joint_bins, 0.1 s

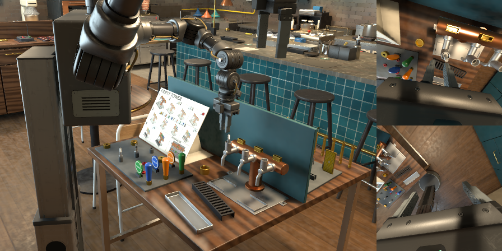R joints -21 147 45 103 -83 52 139, 436 -341 690, 0 0 -100, 0 -100 0, 110. L joints 90 37 -112 99 -68 -4 0, 512 282 254, 1 0 -100, 47 -88 0, 22. Torso joints 936. Base. Camera 140 -1113 817, 14 92 -36, 99 -15 2

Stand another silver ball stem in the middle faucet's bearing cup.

128 127 128 129 128 127 129 255 127 139 123 141 132 121 129 50 129 128 128 128
